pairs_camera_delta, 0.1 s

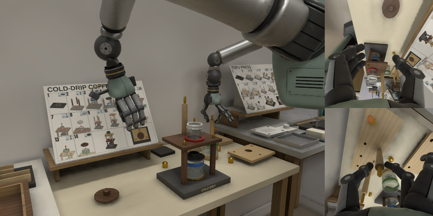R 262 63 1299, 0 98 20, 88 9 -47, 26, tips 0 -23 145, 23 102 130, 0 21 146, -23 102 130. L -104 40 785, 23 92 32, -53 -16 83, 66, tips 0 43 145, 23 -41 146, 0 -41 147, -23 -41 146. Base. Camera 466, -1 -98 -20

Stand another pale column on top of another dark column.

R: position x=+0 y=+3 z=+0 rotation rx=+0.1 ry=+0.0 rz=+0.1 grip=-22 thumb thumb_x=+0 thumb_y=+10 thumb_z=+0 index index_x=+0 index_y=+2 index_z=-1 middle middle_x=+0 middle_y=-9 middle_z=+0 ring ring_x=+0 ring_y=+1 ring_z=+0 | L: position x=+0 y=+0 z=+0 grip=+1 thumb thumb_x=+0 thumb_y=+0 thumb_z=+0 index index_x=+0 index_y=+0 index_z=+0 middle middle_x=+0 middle_y=+0 middle_z=+0 ring ring_x=+0 ring_y=+0 ring_z=+0 | base forward=+0 left=+0 turn_left=+0.0
